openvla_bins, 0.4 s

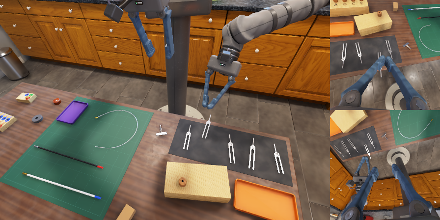R -15 -165 481, 21 55 81, -90 -22 38, 44. L 152 -18 605, -33 92 22, -81 -39 44, 0. Camera 557, -5 -67 -74

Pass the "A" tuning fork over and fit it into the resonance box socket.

128 128 128 128 128 128 90 147 142 172 164 119 91 37
